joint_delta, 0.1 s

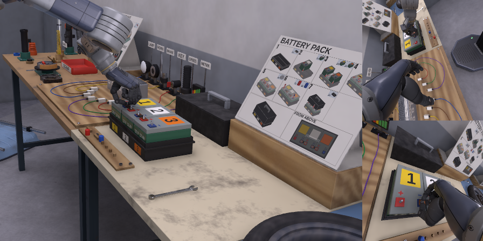R joints 22 62 -109 89 25 -85 113, 482 -86 103, 1 1 -100, 87 -49 0, 0, tips 16 35 106, 19 56 108, 7 45 63, -11 42 57, -22 41 51. L joints 68 68 -80 99 85 -88 -47, 419 270 251, -7 25 -97, -25 93 26, 85, tips 15 3 124, 21 -97 125, 4 -97 125, -12 -98 122, -27 -94 107. Torso joints 685. Base. Camera -91 -1344 534, 50 80 -32, 86 -51 6

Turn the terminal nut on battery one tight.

R465486535463525445556500t504521486i504482487m500500501r500500500l500500500 L499501501499501499501501t500500499i500500500m500500500r500500500l499497499 T499 B500500500
